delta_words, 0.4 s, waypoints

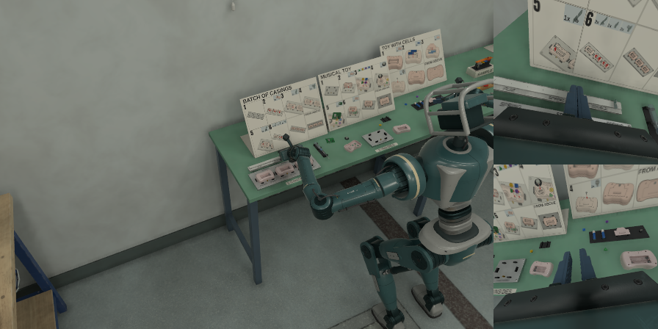R 888 1269 1762, -44 56 70, 85 1 53, 16. L 100 1367 1536, -34 58 74, 91 0 41, 0. Base. Camera 2242, -4 68 73, 100 6 0

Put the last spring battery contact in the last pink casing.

R right 0 L right 74 up 9 near 25 ccw 1 B500500500
